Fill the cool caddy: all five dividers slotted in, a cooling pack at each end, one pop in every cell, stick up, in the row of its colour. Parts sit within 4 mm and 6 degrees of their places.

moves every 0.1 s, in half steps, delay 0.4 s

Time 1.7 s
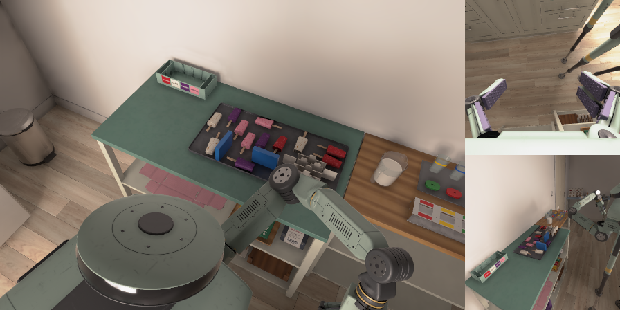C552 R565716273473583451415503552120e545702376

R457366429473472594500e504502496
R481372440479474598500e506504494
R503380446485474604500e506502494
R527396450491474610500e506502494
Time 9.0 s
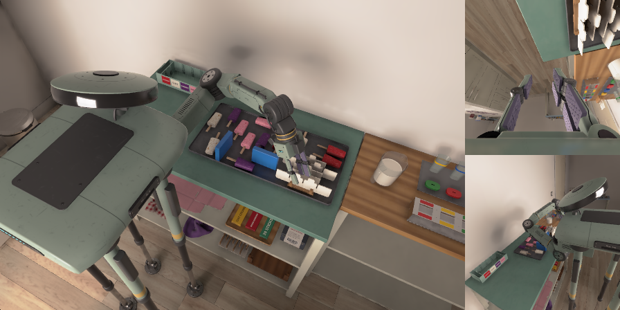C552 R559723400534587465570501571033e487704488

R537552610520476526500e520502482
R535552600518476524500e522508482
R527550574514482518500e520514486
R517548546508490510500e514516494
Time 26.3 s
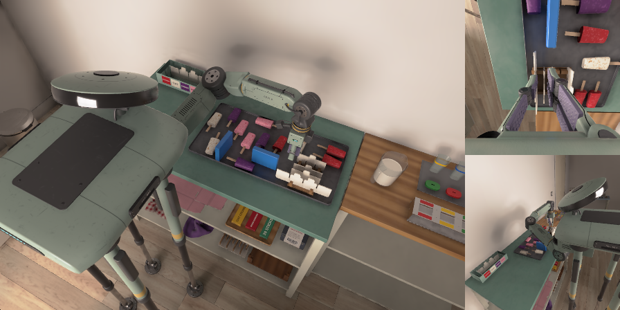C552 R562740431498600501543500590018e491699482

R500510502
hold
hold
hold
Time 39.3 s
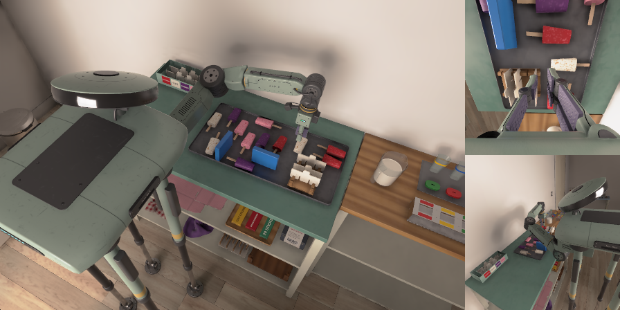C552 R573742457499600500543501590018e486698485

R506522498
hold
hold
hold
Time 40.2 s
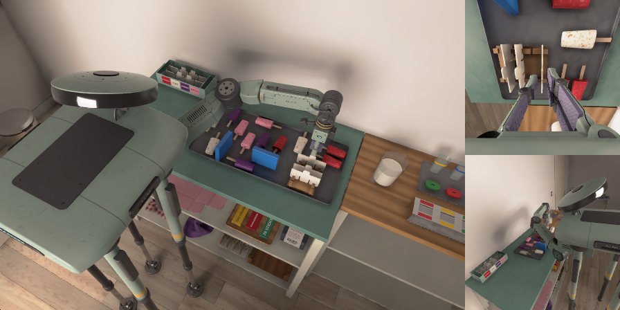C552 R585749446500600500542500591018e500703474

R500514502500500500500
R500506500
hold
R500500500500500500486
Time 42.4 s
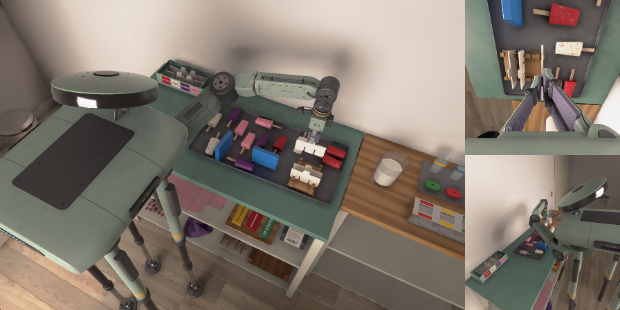C552 R579736452501600500536500593002e494696477

R409498587498470502500e403496547
R409498587498470502500e402496539
R409498589500470502500e404498533
R409498587500472502500e406498527
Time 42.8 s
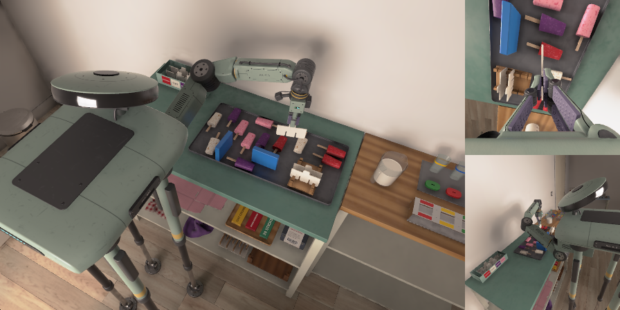C552 R561733470501600501517499599002e475695492

R409500587500472502500e406500521
R413500585500472502500e412502513
R411498587500470502500e414506509
R413496585500472500500e420504503
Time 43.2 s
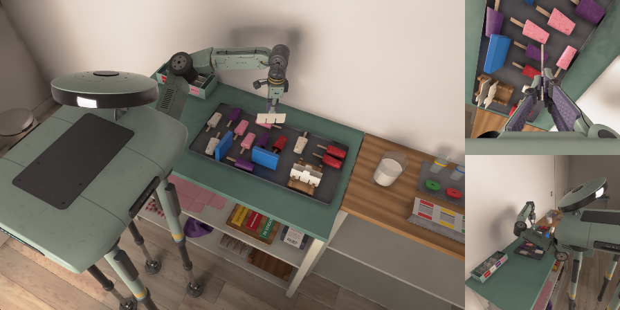C552 R539732491501600500493500600002e449694502

R413498585500472500500e424504499
R411498585500472502500e428506497
R413498585500472502500e434504493
R413498585500472502500e440504491
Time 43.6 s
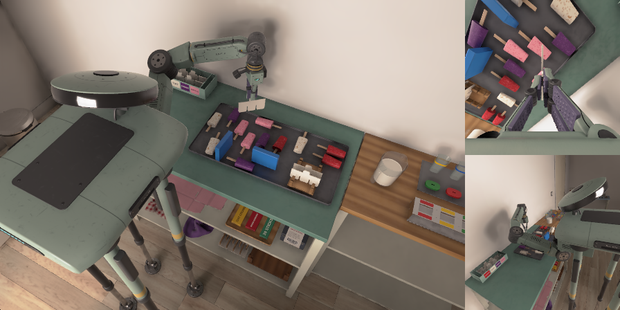C552 R520732509500600500472500596002e430695504

R409498587502470502500e446506491
R411498587502470500500e452506491
R411498587500472500500e458504489
R411496585500472500500e466504492
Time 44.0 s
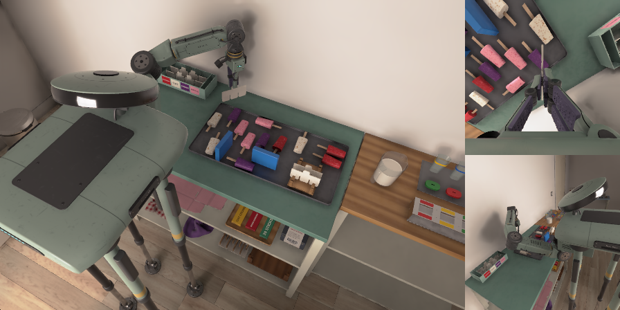C552 R503731525500600500455501589002e419696503

R411496585502472502500e474504494
R411498587502470502500e482504496
R413498585502472500500e492504500
R411498587500472500500e500506502
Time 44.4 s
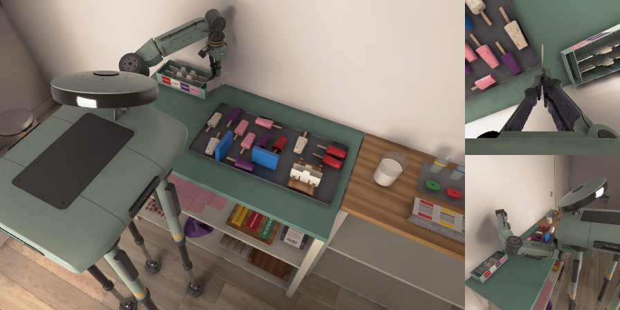C552 R484731543501600499437501577002e408697501

R415500583502472502500e510506506
R425512573502474502500e512510508
R437528561502480502500e510510508
R462542540502488500500e498514506
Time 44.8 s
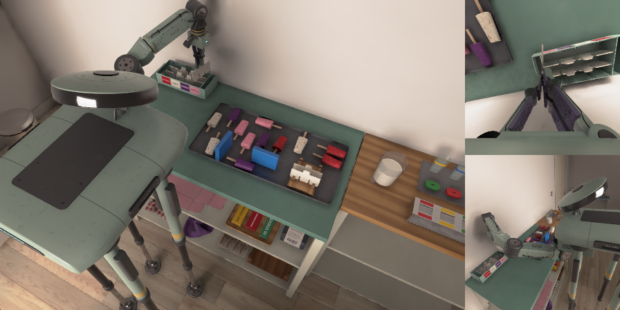C552 R464730562500600500422501562002e404698501

R488546516e486516504
R500538504
R502524500
hold
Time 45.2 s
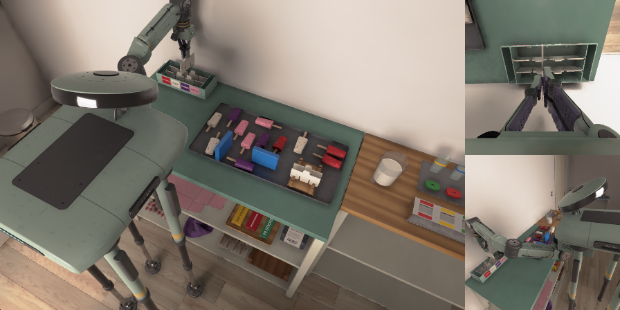C552 R447733577500600499411501547002e406701502

hold
hold
hold
hold
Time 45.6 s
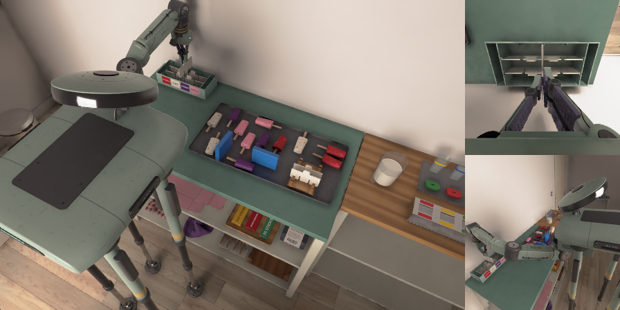C552 R446741579500600500411500545002e404704503

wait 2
R500504500500498502500
R500510500
R500512500
R498510502
hold
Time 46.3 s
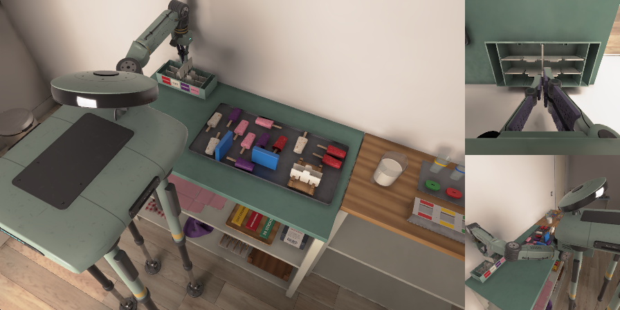C552 R446741579500600500411500545002e404704503

R500502500
hold
hold
R500506500
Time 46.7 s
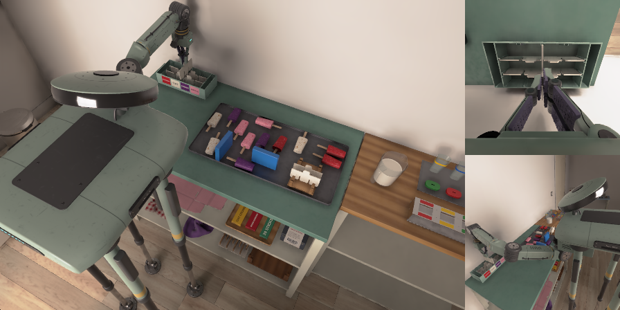C552 R446743580499600500410499544002e403705503

R500516500
R500532500
R500546500
R500552500e486520502
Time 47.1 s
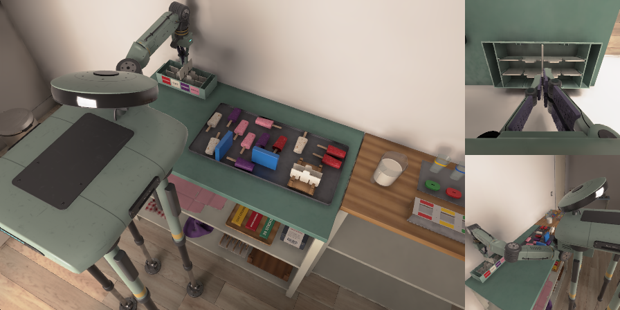C552 R446743580499600500410499544002e403705503

R500550500e488518502
R500536500e492514502
R500522500e496510504
Re498504502
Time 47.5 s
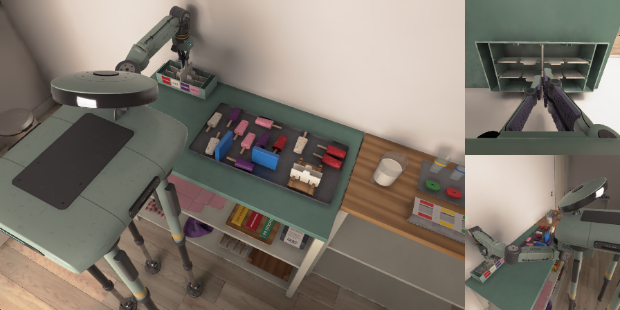C552 R446750579499600500410499544002e401708503

R500504500
hold
hold
hold
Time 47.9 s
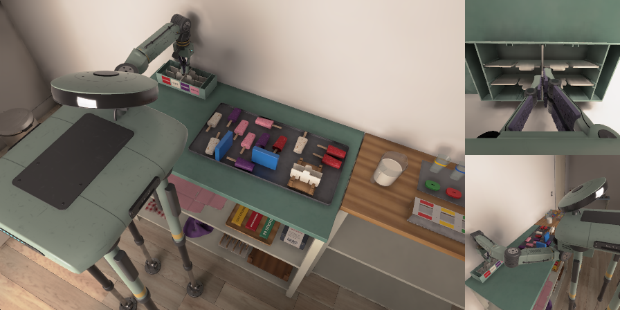C552 R446758579499600500410499544002e399711504

R500500500498500500510
hold
hold
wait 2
R496502502500500500493
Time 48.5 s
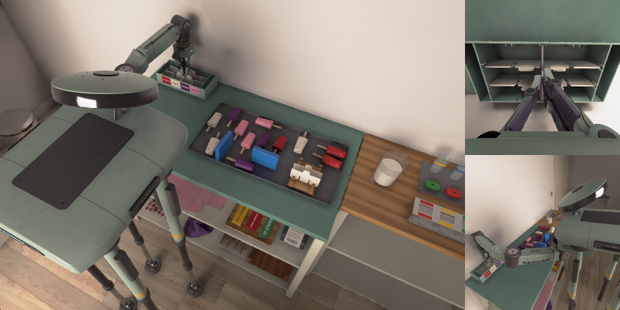C552 R446758579499600500410500544003e399711504

hold
hold
hold
hold
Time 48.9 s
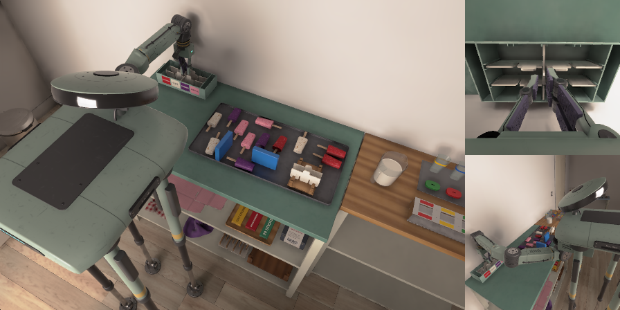C552 R446758579500600499410500544015e399711504

R500484500
R502468498500502500511
R514448484502506500500
R532442466502510500500e502466490
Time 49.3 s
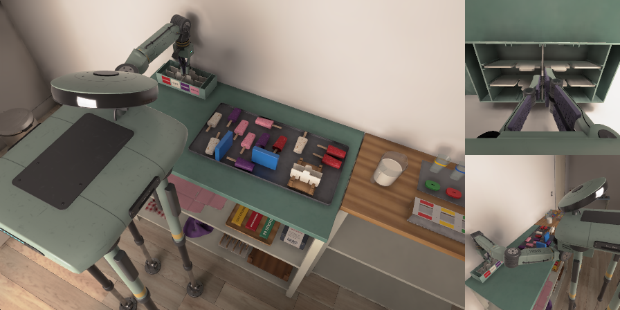C552 R446758579500600499410500544006e399711504

R555456441500518500500e494468486
R577478417498524500500e492478488
R583494407498528500500e492488492
R587496405500530500500e500490496
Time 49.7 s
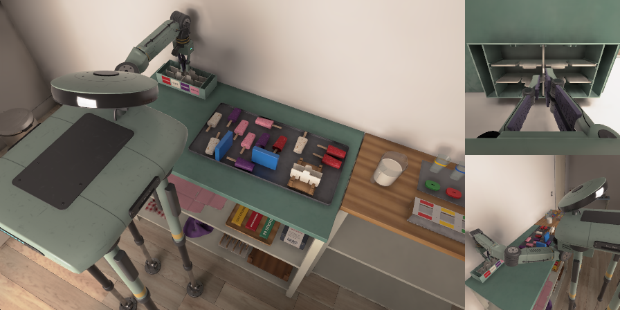C552 R447752578500600500411500546012e400709503

R587494405500530500500e510490500
R589494403498530498500e516490502
R587494403498528498500e526490506
R589494403498528500500e534490508
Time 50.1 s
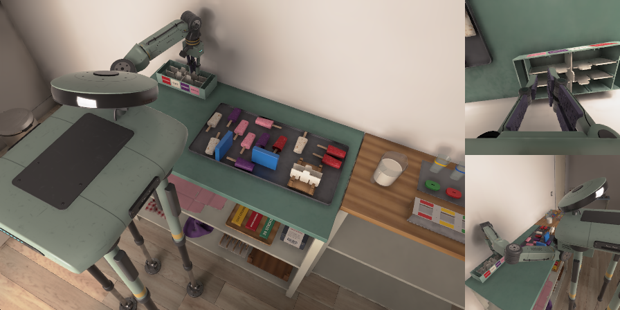C552 R461746562499600500420499560017e398703501

R589496403498530500500e542490511
R589494403498530498500e550490513
R589494403498530498500e558492513
R587494403498530500500e566490511
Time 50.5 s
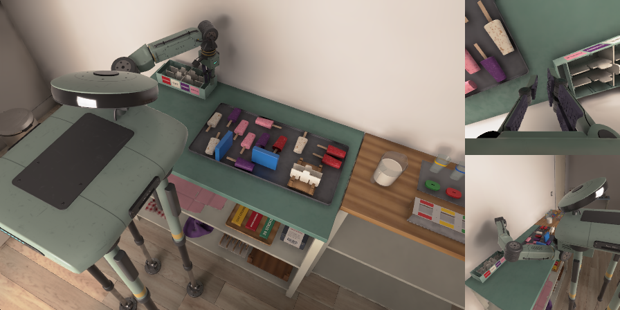C552 R480744542499600501435499576017e401701501

R587496405498530500500e572490509
R585494407498528500500e578492507
R587494405500528498500e588514513
R589494403500530498500e598522513
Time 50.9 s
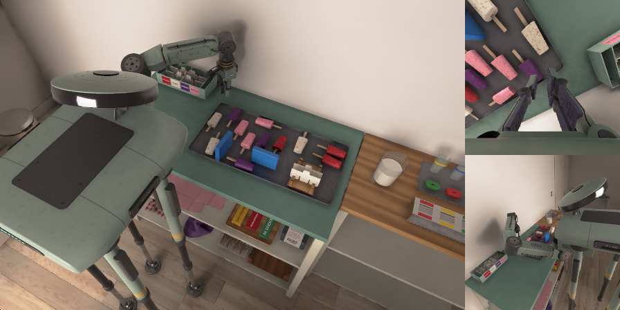C552 R501743519500600500455499589017e416698504

R589496403498530500500e602512501
R587494403498530500500e602496487
R585494407500528498500e598494479
R587494405500528498500e600496473
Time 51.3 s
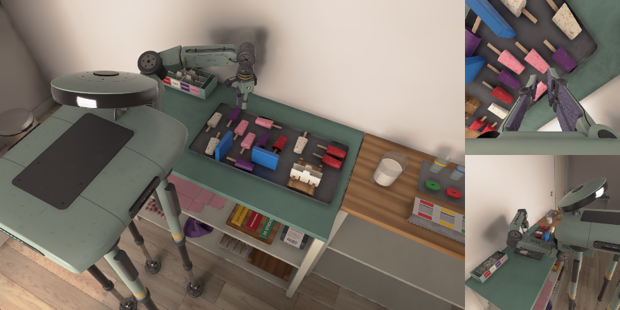C552 R518742501499600500473499596017e429698505

R585496407500528498500e602496465
R587494405500530498500e603496455
R585494407500530498500e601498447
R587494403500530500500e603504439
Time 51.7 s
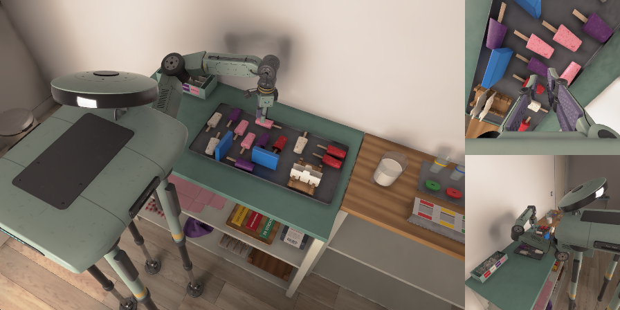C552 R537741480499600500495500600017e452698503

R589494405500528498500e599506431
R587496407500528498500e591508425
R579506415500526498500e581512427
R567520425500522498500e567516435
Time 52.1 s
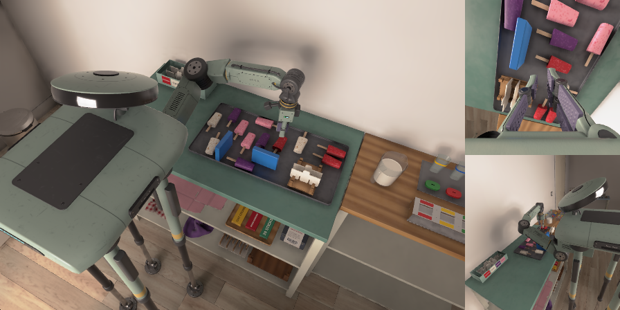C552 R555740460499600500517500599017e474698494

R543538457500514498500e538522466
R520548482e516524494
R506542500
R500528502498500498500
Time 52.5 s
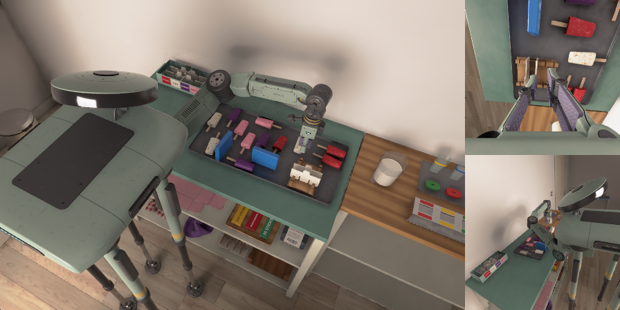C552 R573739440499600500537500593017e495699478

hold
hold
R500500500
hold
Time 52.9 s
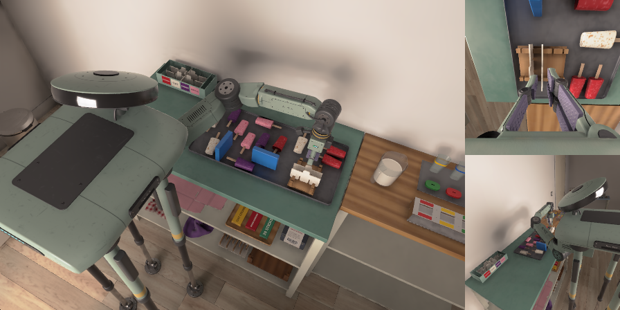C552 R579748434500600500542500591017e500704474

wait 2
R500508502500500500496
R500518500
R500528500
R502530500
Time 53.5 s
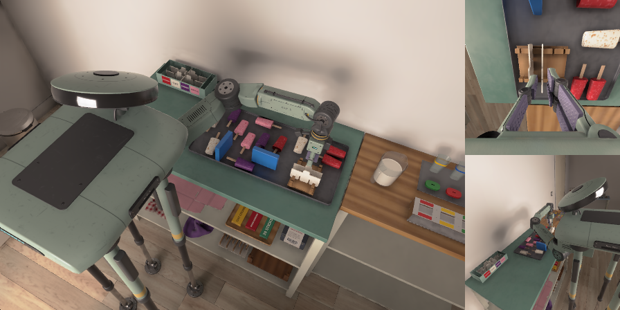C552 R579749434500600500543500590017e500705475

R502522500
R500514500500502500500
R498508500
hold
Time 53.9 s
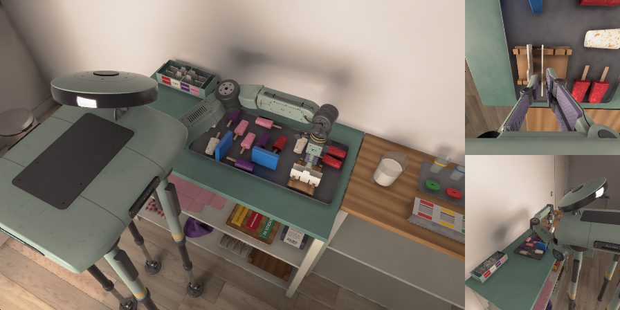C552 R579754434500600500543500590013e500707476

hold
R502500500500500500486
hold
R500500500
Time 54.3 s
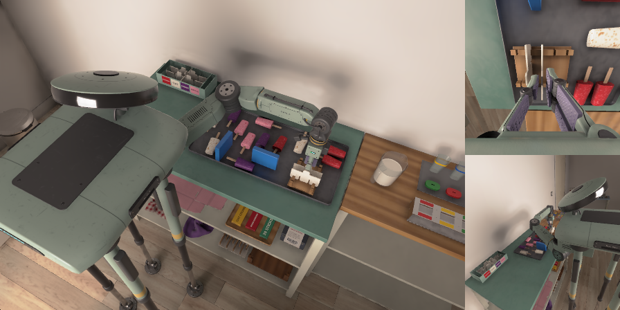C552 R579756434500600500543500590013e500708476

hold
hold
hold
hold
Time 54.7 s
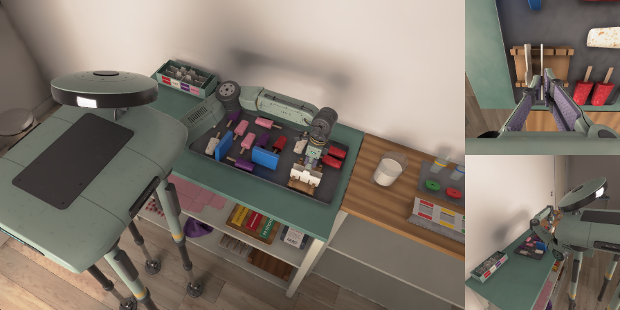C552 R579756434500600500543500590003e501709476

hold
R500484500e500486494
R500466500e498478490
R496438502500498500500e496468486
R490414510500496500500e494460486
R468412532500490502500e472458510
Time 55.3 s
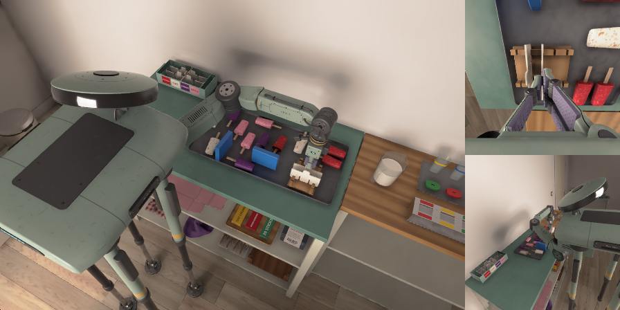C552 R579756434500600500543500590002e501708476

R445426557500484500500e450462537
R427456579500478500500e425472561
R417480591500474502500e413482571
R415494589500474502500e409490569
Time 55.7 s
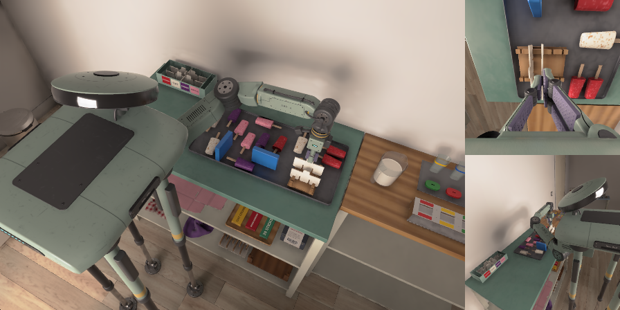C552 R578741435500600500542500591002e497700475

R413498591500474502500e403494565
R413500591500474502500e399498557
R411500593500472502500e399500549
R411498593500472502500e397502541
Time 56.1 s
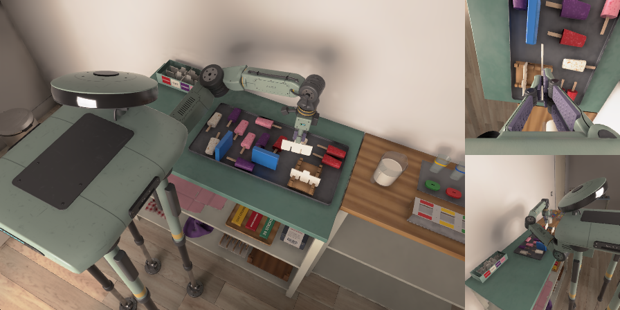C552 R562733452500600500526500597002e479695489

R413498591500474502500e400502533
R413500591500474502500e402504527
R415500591500472502500e404508521
R415498591500472502500e406508513
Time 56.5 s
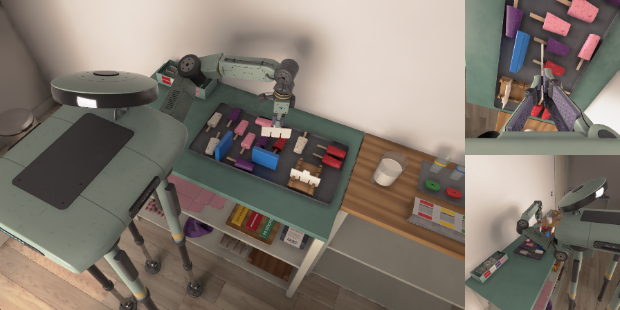C552 R545733469501600500509500600002e463695498

R413498591500474502500e408508507
R413498591500474502500e412510503
R413498593500474500500e416510499
R415498591500474500500e424510495
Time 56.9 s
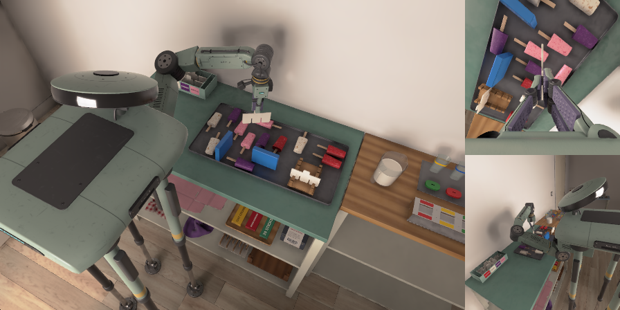C552 R527732488500600500488500599002e441696504

R415498591500474502500e430510491
R415498589502474502500e438508489
R413498591502472502500e442508487
R415498589500474500500e450506487
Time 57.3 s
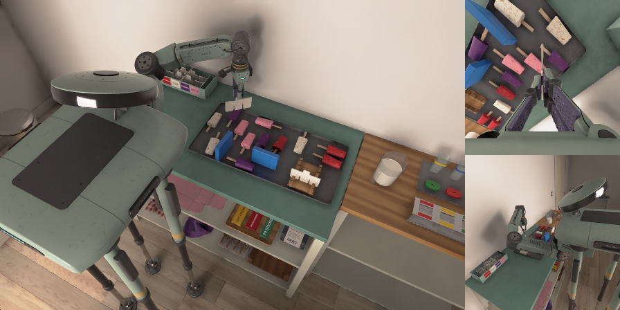C552 R505732510500600500467501594002e417699504

R415498591500474500500e458506487
R415498591502474502500e466506490
R413498593502472502500e474504492
R413498591502472500500e482502494
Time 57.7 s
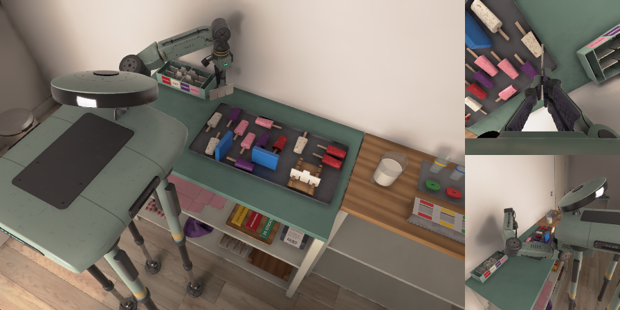C552 R489731527500600500451500587002e408700503

R413498591502474500500e488502496
R415496591502474502500e500502500
R417496591502474502500e512500504
R417498591502474502500e522500508
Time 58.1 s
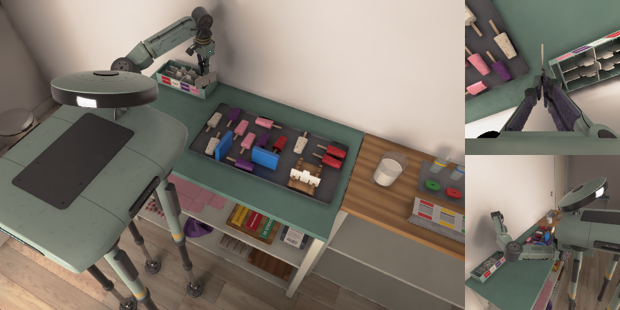C552 R471731547500600499435501576002e400702501

R417500589502474500500e532500512
R425510581502476500500e538504516
R437524569502480502500
R465538544
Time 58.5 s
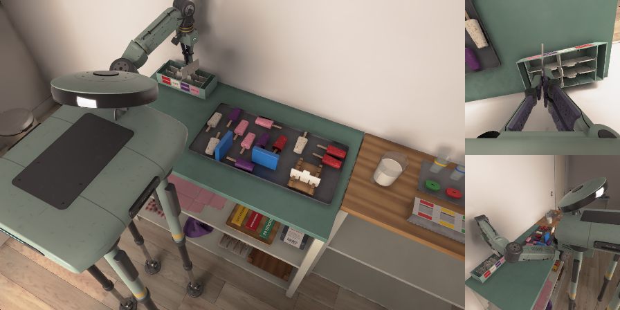C552 R449730569500600499420501559002e401702501

R486548520502496502500
R500540506
R502526500
R502512500
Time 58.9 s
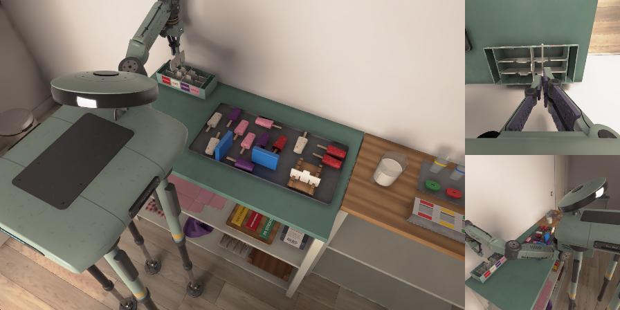C552 R435733583501600499412501547002e407704504

hold
hold
hold
R502504500502498500500
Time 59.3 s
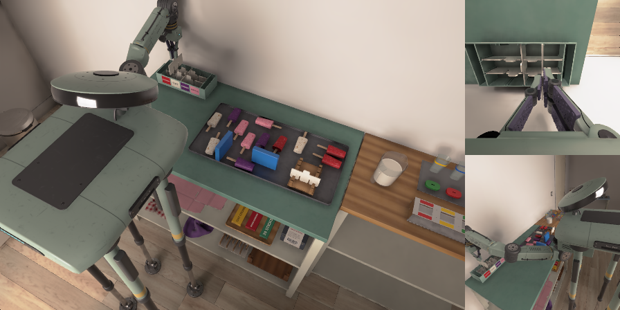C552 R433741586500600499411500545002e405708505

R500508500
R498510500
R500510500
hold
